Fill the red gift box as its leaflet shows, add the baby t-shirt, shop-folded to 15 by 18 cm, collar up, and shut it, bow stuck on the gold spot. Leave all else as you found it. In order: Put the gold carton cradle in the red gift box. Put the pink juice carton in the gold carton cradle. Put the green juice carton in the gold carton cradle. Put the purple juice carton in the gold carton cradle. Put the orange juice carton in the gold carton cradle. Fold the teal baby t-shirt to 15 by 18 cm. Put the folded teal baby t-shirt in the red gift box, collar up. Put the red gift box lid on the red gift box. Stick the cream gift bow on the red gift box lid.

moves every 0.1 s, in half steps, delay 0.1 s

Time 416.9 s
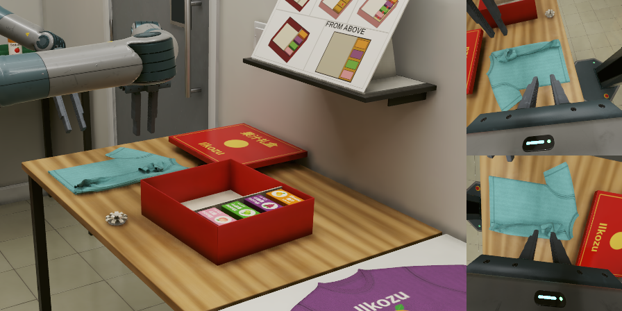C519 R443645711493599513584499554032e457575620 L395650731534578447416500446032e296573796

hold
L500500503502500501500
hold
L500498497
hold
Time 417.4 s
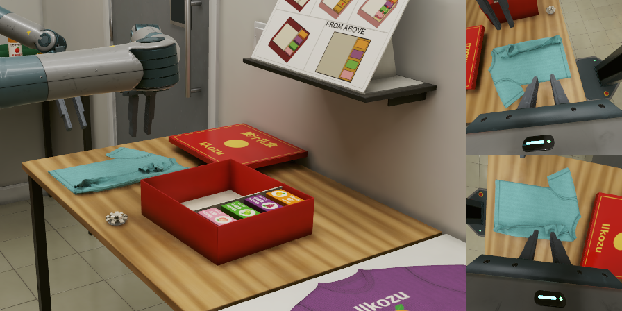C519 R441645708490598518584499554032e459576612 L395650734533579448416500446032e295573796

hold
hold
hold
L500496497
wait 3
R512516492494500498500
R525536487488500492495
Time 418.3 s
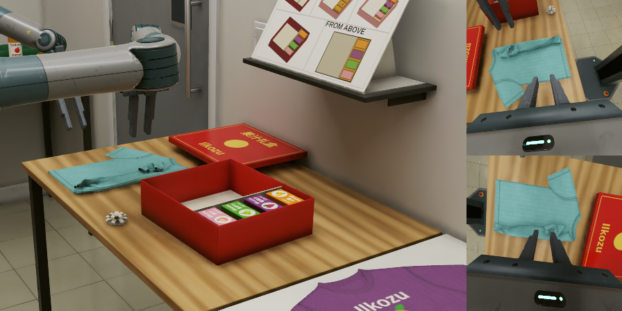C519 R441645708490598517584499554032e459576612 L395649734533579448416500446032e295572796

R543560482481500488500
R551572481478500486497
R550576480479500487500
R541570483484500488500
R527562487489500491500
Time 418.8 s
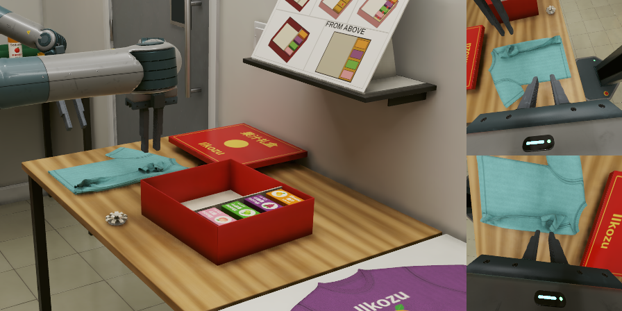C519 R450657706497600505584500554024e458580618 L395650734533579448416500446032e295572796

R518554492 L498498496
R510546495
R504540498
R501530498
R500520497
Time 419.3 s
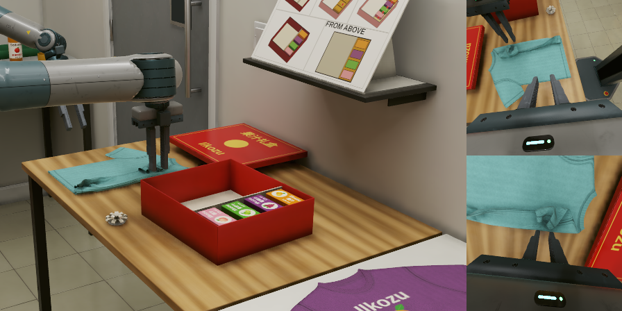C519 R454669704500600500584500554024e457585620 L395650734533579448416500446032e295572796

R500510497
hold
R500500497500500500497
hold
hold
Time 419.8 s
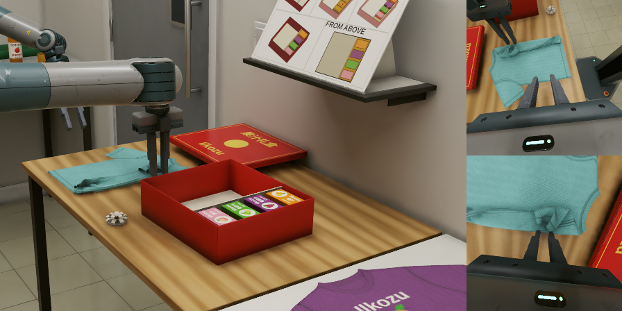C519 R454672704501600500584500554021e457587621 L394650734533579448416500446032e295572796

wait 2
R495496503
R491496511
R486496519
R482494524
R481492528
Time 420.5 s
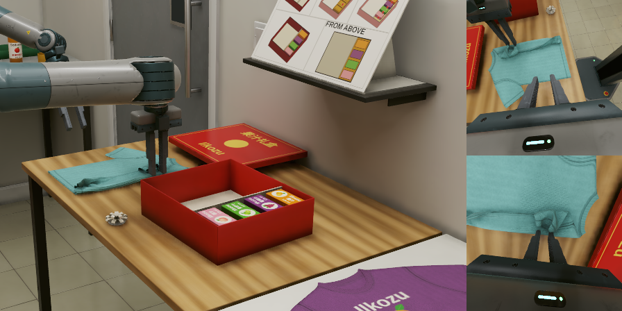C519 R452672707500600500584500554021e456587624 L394650734533579448416500446032e295572796

R479488530
R481486531
R482484530
R482488530
R482490530
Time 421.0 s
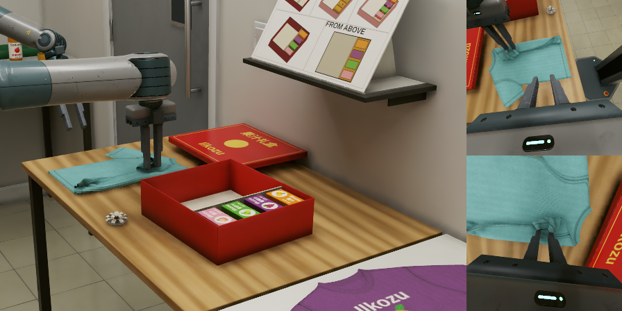C519 R449670714500600500584500554021e454587629 L394650734533579448416500446032e295572796

R481496531
R479498530
R483500525
R486500519
hold
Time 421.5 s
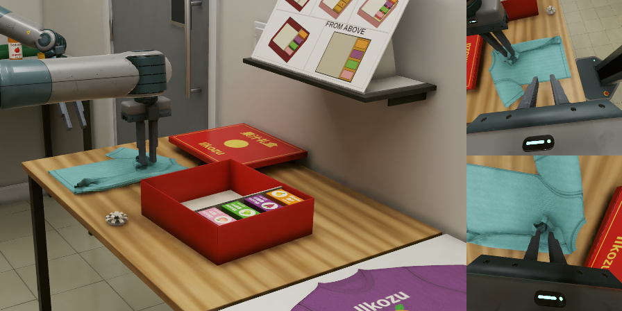C519 R445669720500600500584500554021e451587636 L394650734533579448416500446032e295572796

R496498505
hold
hold
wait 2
R493502499
R487506502
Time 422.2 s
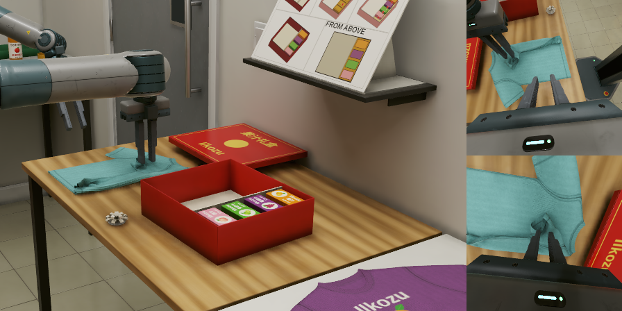C519 R444669722500600500584500554021e450587638 L395650734533579448416500446032e295572796

R482512508
R480514514e487506523
R480514520
R480512523
R483510525
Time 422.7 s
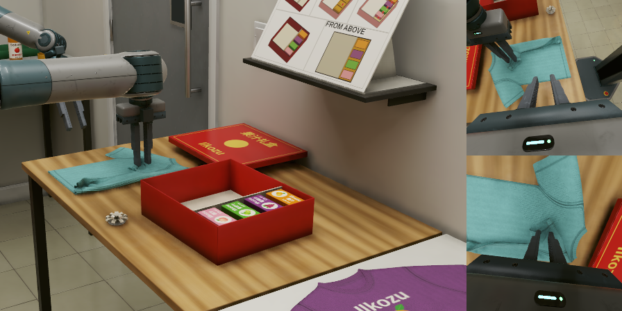C519 R441672725500600500584500554021e449588641 L394650734533579448416500446032e295573796

R483510528
R482506532
R482502532
R482498532
R486498528
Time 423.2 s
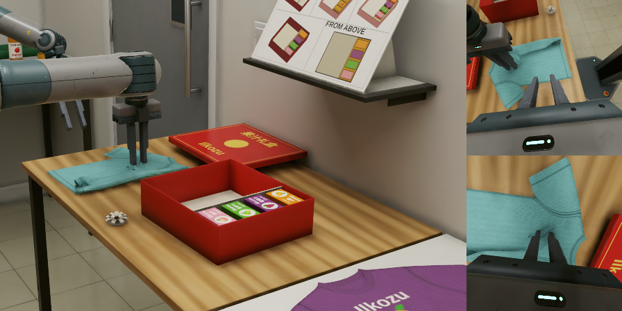C519 R437674732500600500584500554021e444590649 L394650734533579448416500446032e295572796

R486494519
R488488511
R485478502
R483468498
R483466495
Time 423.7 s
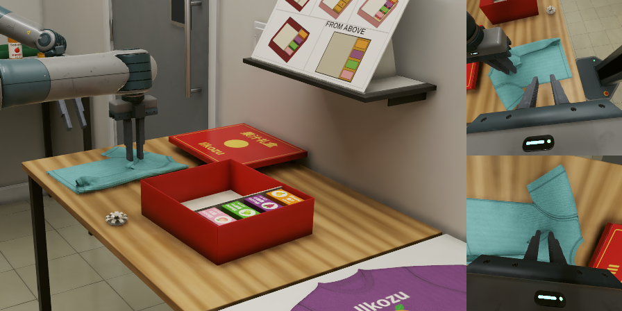C519 R434672735500600500584500554021e442589652 L395650734533579448416500446032e295572796

R485470492
R490482494
R494490495
hold
hold
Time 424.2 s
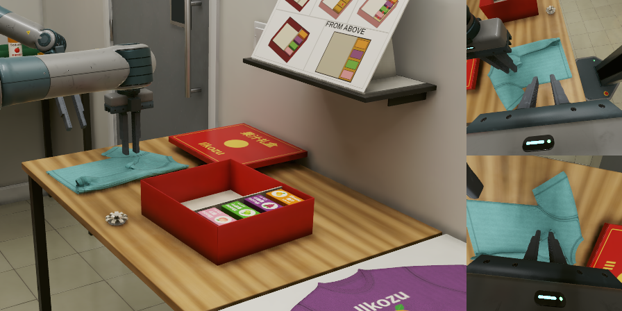C519 R432668735501600500584500554021e442586651 L394650734533579448416500446032e295572796

R500498497
R500496494
R494490479
R489482461
R482474436
R478468416
R473470404
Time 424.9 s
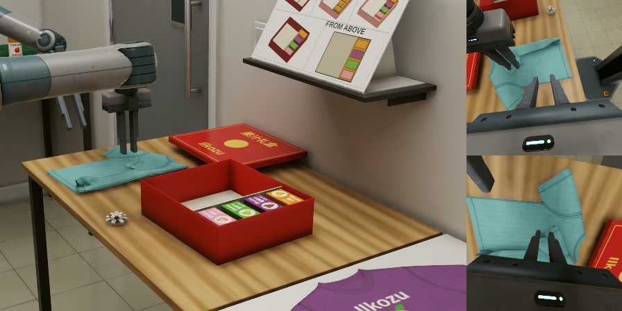C519 R430665728501600500584499554021e447583644 L395650734533579448416500446032e295572796

R470474401
R470480401
R470486401
R469494396
R467500389
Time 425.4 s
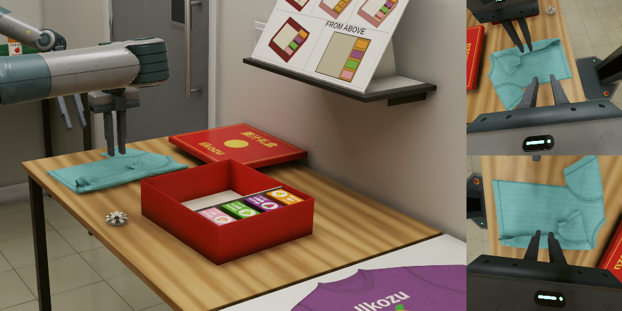C519 R424660710501600501584499554021e453579631 L394650734533579448416500446032e295573796

R465506382e525498423
R464512380e522500423
R464516389e519502426
R468522403
R473524431
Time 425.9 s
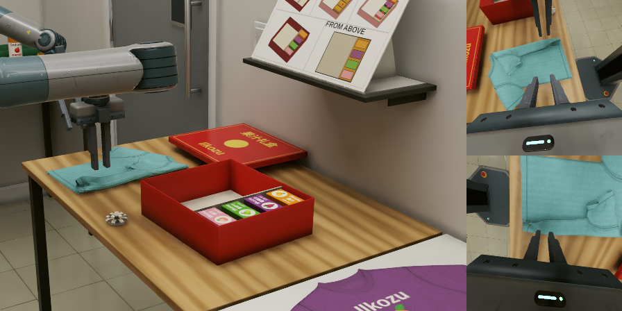C519 R417662684501600501584499554021e459579611 L394650734533579448416500446032e295573796

R479526455
R484530476
R488534487
R491532492
R493526496
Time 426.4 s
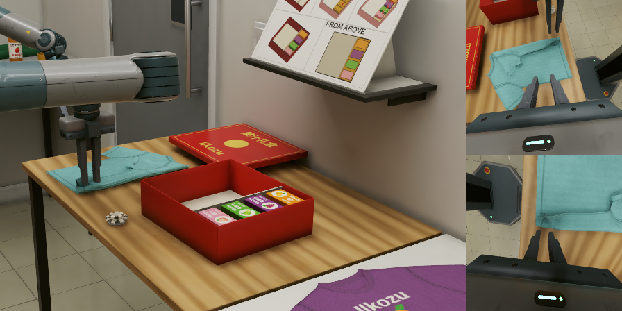C519 R413669676501600500584500554021e460584609 L394650734533579448416500446032e295573796

R493514502
R491504511
R486498519
R480494525
R478494528
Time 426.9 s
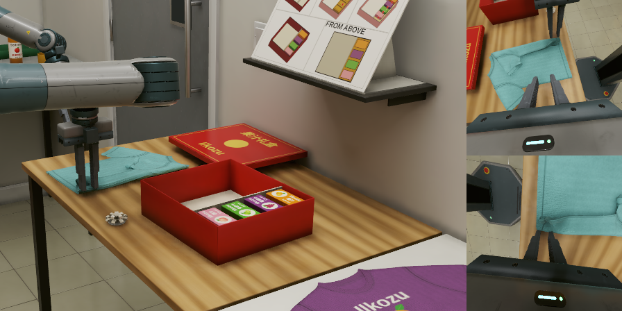C519 R411672678500600500584500554021e459585613 L395650734533579448416500446032e295573796

R478496531
R478500531
R479504530
R478510528
R479512527e487506539
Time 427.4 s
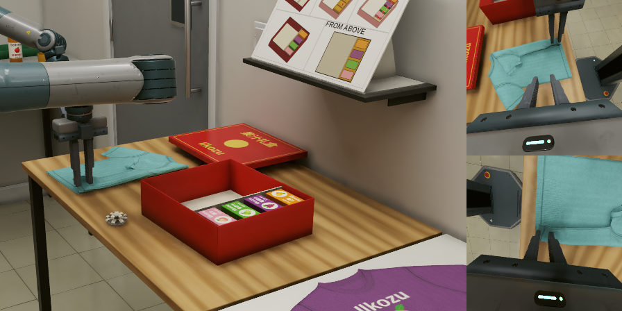C519 R406672685500600499584500554021e457586621 L394650734533579448416500446032e295573796

R478512528
R478508528
R476504530
R478502528
R479496527
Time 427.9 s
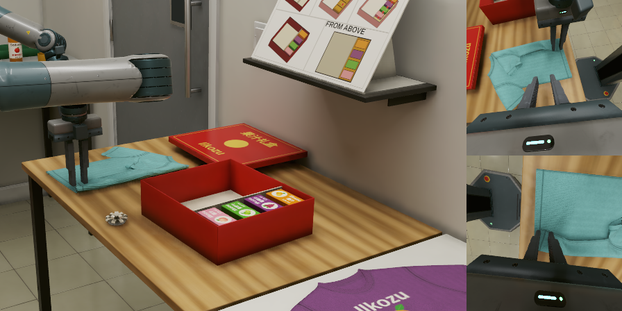C519 R402674691501600499584500554021e455587628 L394650734533579448416500446032e295573796

R482488524
R483476522
R486470519
R488468514
R492472509
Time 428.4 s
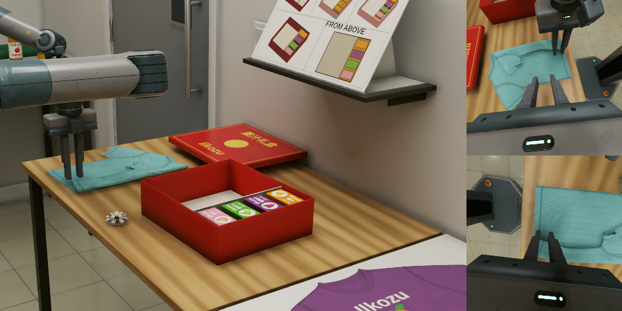C519 R398671697500600500584500554021e452586634 L394650734533579448416500446032e295573796

R496480505
R497490500
hold
hold
R495498503500498500503 L511500518505498504500
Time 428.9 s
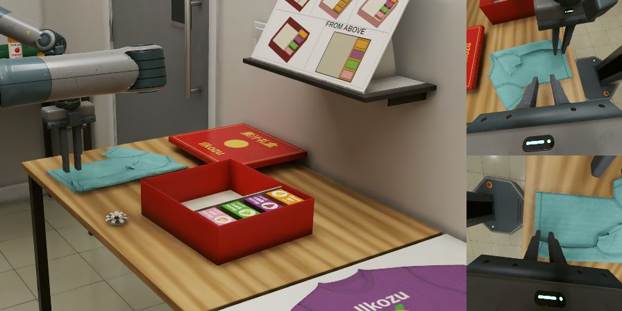C519 R397668699500600500584500554021e451584636 L395650734533579448416500446032e295573796

R486496509500496500504 L524502542512496508497
R480494517500494500500 L541508571521494513500
R475492523500492500503 L551512587525494517496e569468488
R473492527 L553518592528492519500e584466483
R472494529500494500500 L550520586528492519500e587468480
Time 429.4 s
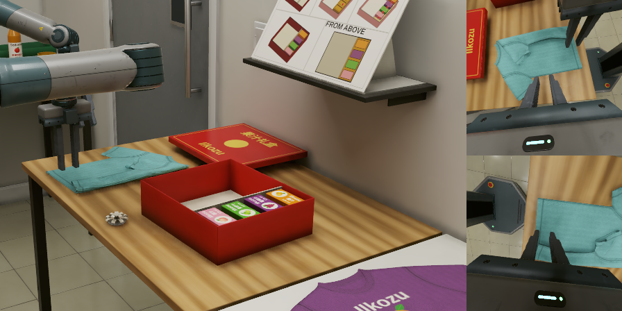C519 R394667702500600499582500557028e449584639 L401651747528586458417500444026e302570795

R472496529500494500500 L544522574530494518500
R471498530 L539524561530496518500
R471500530 L534528546528496517500
R471502530 L529532534527498518500
R472508532 L526536525525498517500
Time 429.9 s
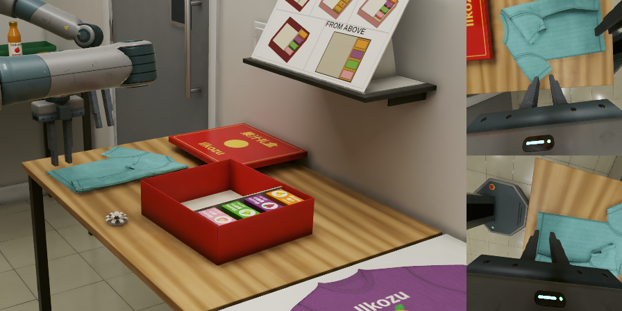C519 R388667709500600499580500560028e445584648 L411657761517596477420500440026e319564791

R472512532 L523542520525498517500
R472520532 L520550517525500517500e576514471
R472522532 L514552515524500515500e571526474
R476522527 L508548509519500514500e555530479
R482516521 L503538505515500510500
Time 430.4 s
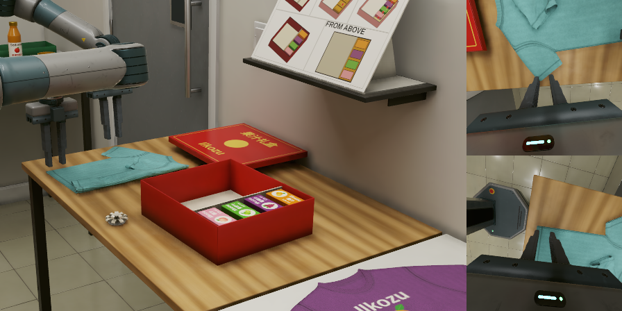C519 R382671717500600499580500560028e438587657 L415669766503600496420500440026e337566784

R488510511 L500522500510500506500
R495504503503500500500 L498508499
R498500499
hold
hold
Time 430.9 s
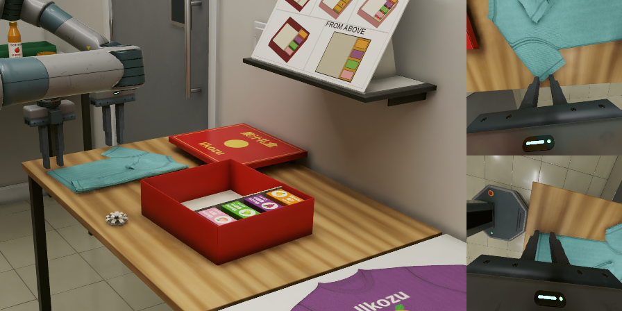C519 R380672719500600500580500560028e437589658 L415672767500600500420500440026e340567783

R498500499 L500502497
R498502499 L500504497
R498506499 L501508496
R500508497500498500500 L501510496
R498510496 L502512494
R498510496 L504514495
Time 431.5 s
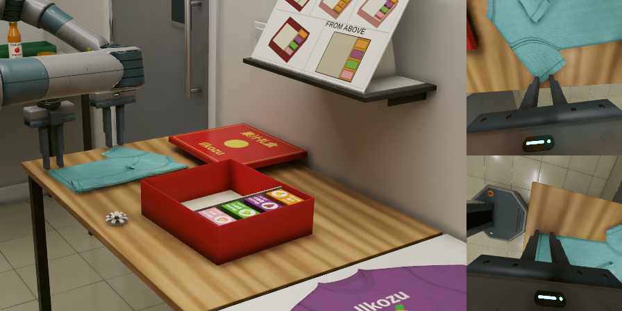C519 R380674719500600500580500560028e437590658 L416673767500600500420500440026e341568783

R498510496 L503512497
L501508496
R498504499
L500502497
hold
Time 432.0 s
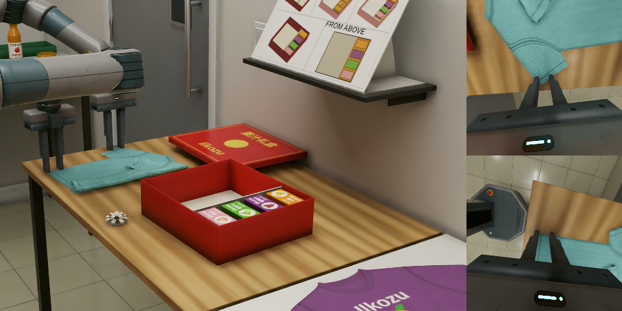C519 R380675719500600500580500560028e437590658 L416675766500600500420500440026e342569782

hold
R501500498502500501495 L500502497500500500495
R503500500
R504500501502500501496 L500502497500500500493
R504500501500500500493 L500502497500500500493
hold
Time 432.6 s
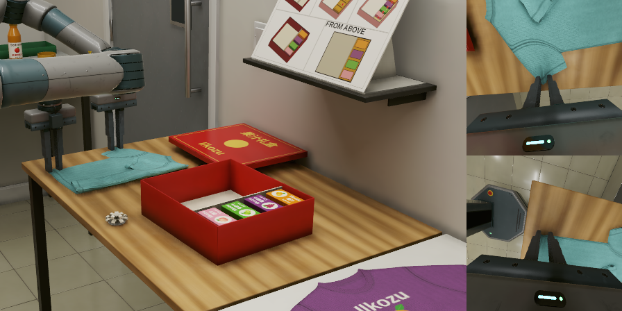C519 R380675719500600500580500560016e437591658 L416675766500600500420500440015e342569782

R503500500500500500495 L498502499500500500496
R503500500
R504500501500500500497 L498502499501500498497
hold
R504500501500500500497 L498502499500500500497
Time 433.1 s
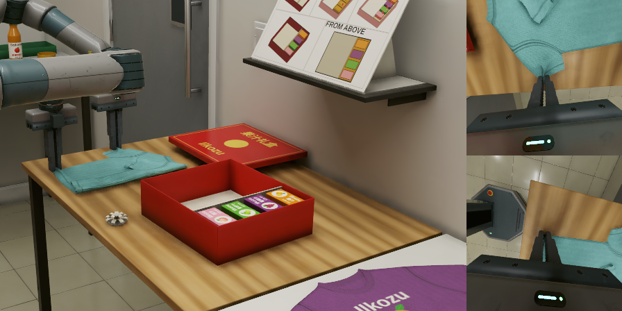C519 R381675720500600500580500560006e437591658 L416675766500600500420500440006e341569782

hold
R504500501501500498504 L498502499502500501504
hold
R501500498500500500497 L498502499502500501497
L498502499500500500500
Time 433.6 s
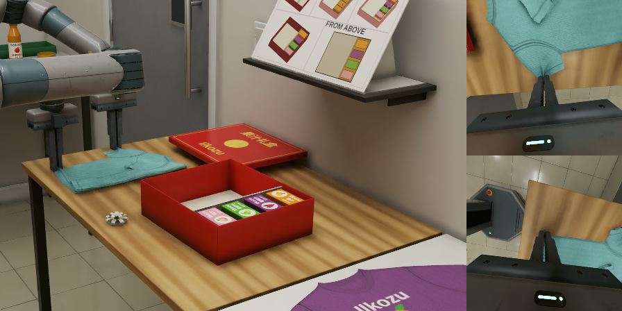C519 R382675720500600500580500561005e437591658 L416675766500600500420500440005e342569782

hold
hold
hold
L500502497500498500504
R501500498501500498504
hold
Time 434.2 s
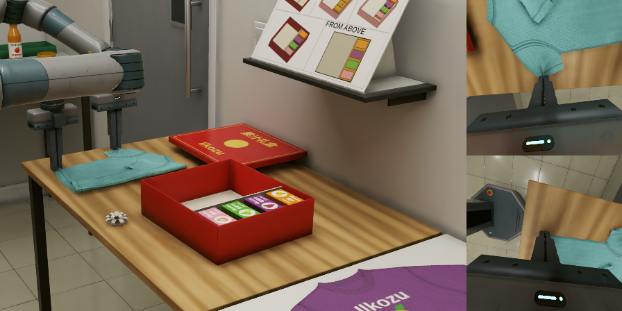C519 R382675720500600499580500561003e437591658 L416675766500600499420500440003e342569782

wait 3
R500500497
hold
hold
R500498497503500503500 L498494499504500501500
R500494497505500504500 L500482497506500502500
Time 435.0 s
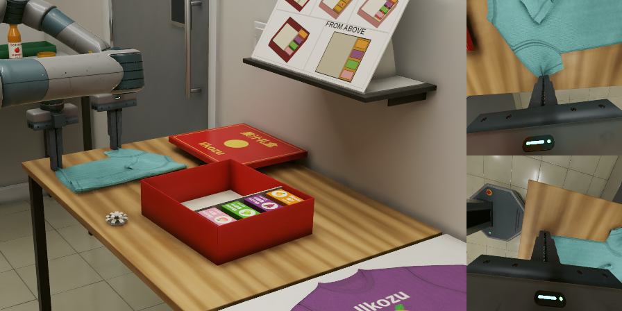C519 R382675720500600500580500561003e437591658 L416675766500600499420500440003e342570782

R500490497508500507500 L501470496509500505500
R501484496512500508500 L504458493510500506500
R500482494513500509500 L505452491512500508500
R500482494513500509500 L506452490511500509500
R501484496512500511500 L508456488511500509500
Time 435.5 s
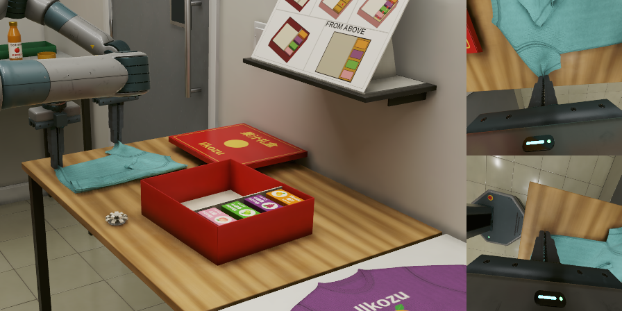C519 R382673720495600508580500561003e441591652 L417668765495600507420500440003e345564779

R503484497512500511500 L509458487511500509500
R504486493514500512500 L510460482513500509500
R502486491515502510500 L514462478513500509500
R504486490515500510500 L517464475513500509500
R504486490515500510500e525508456 L519466472513500509500e547480456
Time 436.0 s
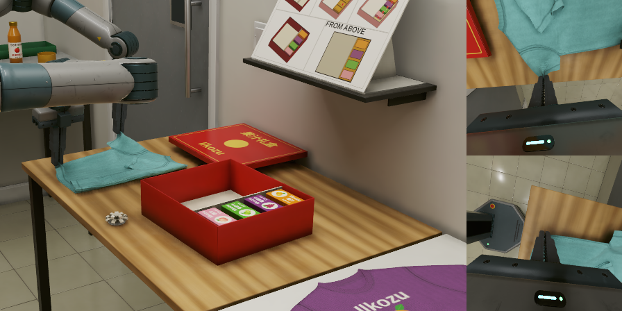C519 R383670719488598516580500560003e446593645 L420660763489598514420500440003e351559774

R505488488514500512500 L519470472513500509500e551482451
R505490488514500512500 L521474470513500509500
R506490490515500510500 L522478469513500509500
R506490490515500510500 L523480467513500509500
R505492488515500510500 L525484466513500509500
